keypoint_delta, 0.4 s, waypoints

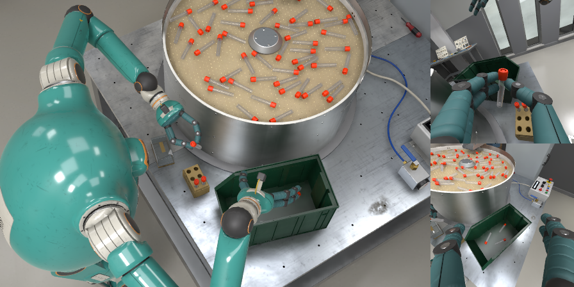R 205 1418 695, 42 57 70, 90 -15 -41, 126, tips 0 -75 146, 12 74 147, -12 74 147. L 3 1581 910, 63 22 -75, -75 40 -52, 8, tips 0 12 145, 12 -14 147, -12 -12 146. Base. Camera 2522, 4 87 50, 100 -4 0

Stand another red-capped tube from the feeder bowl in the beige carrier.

R499500500501499500501499500 L495587470551464540533484543t500491496i500510496m500507498
